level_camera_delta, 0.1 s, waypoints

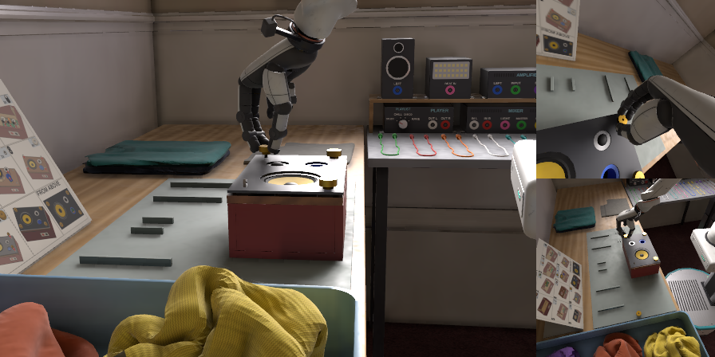R -7 204 1164, 0 100 -1, -64 0 76, 16, tips 22 47 176, 34 85 178, 9 84 177, -14 60 80, -31 60 72. Base. Camera 347, 0 23 97, 100 2 0

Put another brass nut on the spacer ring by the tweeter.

R501503500500501500486t501512497i499494498m500495498r500500500l501499500 B500501500
